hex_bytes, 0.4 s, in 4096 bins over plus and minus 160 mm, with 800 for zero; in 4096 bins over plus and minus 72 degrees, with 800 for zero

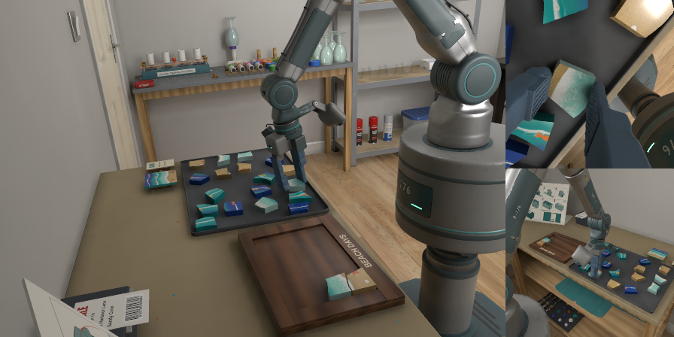R 87 485 1027, 18 98 10, 83 -20 52, 42. Base. Camera 515, -3 40 92, 100 8 0

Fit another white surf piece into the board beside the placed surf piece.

66D7DE66A8027BD93E976800800800
